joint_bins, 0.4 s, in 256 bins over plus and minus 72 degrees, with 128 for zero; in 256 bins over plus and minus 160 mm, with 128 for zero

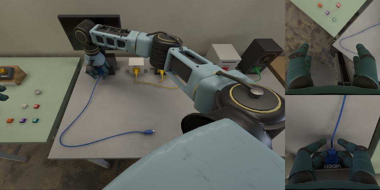R joints 76 24 -75 59 76 -89 -18, 602 -175 48, 1 4 -100, 64 77 4, 26, tips 19 -22 131, 19 20 131, -19 21 131, -19 -21 131. L joints 120 39 -102 90 -67 97 -40, 489 174 262, 0 0 -100, 0 -100 0, 112, tips 19 66 131, 19 -66 131, -19 -66 131, -19 66 131. Torso joints 688. Base. Head -40 55. Camera 110 -46 527, 44 -37 -82, -64 -77 0

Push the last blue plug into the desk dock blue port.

129 138 131 160 130 117 157 66 128 131 128 128 125 128 128 127 128 128 129 128 128 128 128 128 128 128 128 255 128 128 128 128 128 128 128 128 128 128 128 128 128 128 128 128 128 128
